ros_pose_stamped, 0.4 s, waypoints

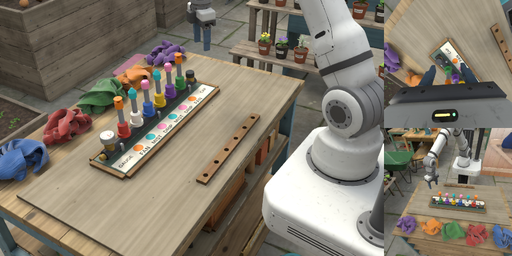R 615 -183 207, 0 0 -100, -89 46 0, 61. Base. Camera -104 746 752, 51 -61 -61, -78 -62 -4
pose: {position: {x: 0.6152, y: -0.1828, z: 0.2074}, orientation: {x: -0.518, y: 0.855, z: -0.002, w: 0.001}}
gripper: {position: 0.0615}
base: {forward: 0.0000, left: 0.0000, turn_left: 0.000}

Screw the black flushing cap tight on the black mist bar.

pose: {position: {x: 0.5450, y: -0.1898, z: 0.2276}, orientation: {x: -0.591, y: 0.807, z: 0.001, w: -0.001}}
gripper: {position: 0.1100}
base: {forward: 0.0003, left: 0.0000, turn_left: 0.000}
